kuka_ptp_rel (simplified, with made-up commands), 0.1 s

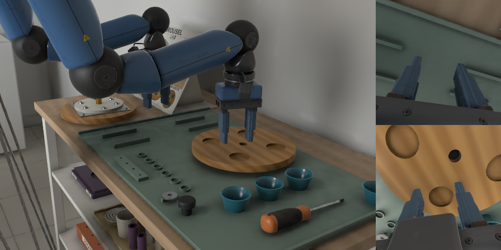R joints 2 15 89 0 -104 -72, 526 -233 76, 0 0 -100, 94 -34 0, 49. L joints -18 13 93 0 -107 -65, 488 86 84, -1 1 -100, 99 13 -1, 50. Torso joints 818. Base. Camera -52 -948 429, 50 80 -34, 85 -53 0

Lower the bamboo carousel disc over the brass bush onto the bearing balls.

R: PTP_REL {A1 3.14, A2 2.35, A3 -3.50, A4 0.22, A5 0.97, A6 -7.60}
L: PTP_REL {A1 -2.23, A2 3.50, A3 -5.40, A4 -0.14, A5 1.90, A6 0.60}
